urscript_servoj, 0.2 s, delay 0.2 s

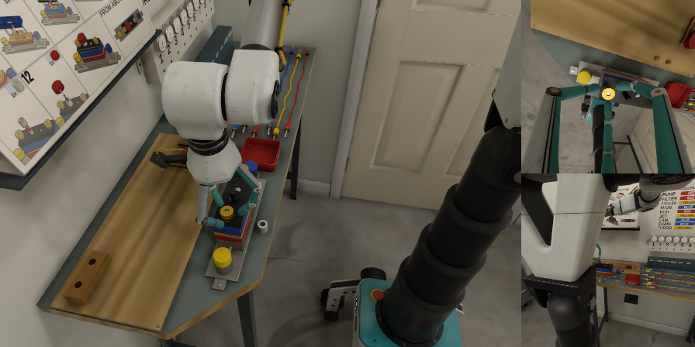R joints 84 1 -103 93 84 -85 -162, 483 134 114, 0 -14 -99, -25 -96 13, 38, tips 0 -25 199, 22 12 200, -22 12 200. Torso joints 502. Base. Camera 317 540 663, 16 -68 -72, -98 -21 -3
servoj([1.4685, 0.0145, -1.8021, 1.6218, 1.4587, -1.4844, -2.8241])
rq_move(200)
set_thumb([0.000, -0.025, 0.199])
set_index([0.022, 0.012, 0.200])
set_middle([-0.022, 0.012, 0.200])
set_torso([0.502])
set_base([0.000, 0.000, 0.0000])

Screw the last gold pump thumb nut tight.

servoj([1.4670, 0.0138, -1.7983, 1.6165, 1.4636, -1.4863, -2.8152])
rq_move(204)
set_thumb([0.000, -0.023, 0.199])
set_index([0.019, 0.011, 0.200])
set_middle([-0.019, 0.010, 0.200])
set_base([0.000, 0.000, 0.0001])
